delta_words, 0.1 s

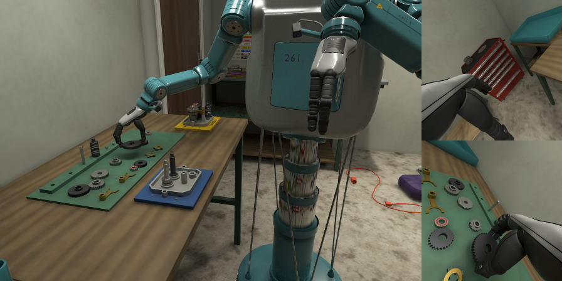R -307 406 1027, -1 100 0, -97 -1 -24, 64, tips 15 7 125, 24 85 125, 6 85 126. L 195 156 511, 0 100 0, 40 0 91, 96, tips 15 12 123, 21 -106 124, 4 -106 125. Base. Camera 471, -1 37 93, 100 2 0

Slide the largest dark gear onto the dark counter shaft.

R right 29 up 18 near 44 cw 1 close 15t501511500i499495500m500496499 L right 0 B500500500
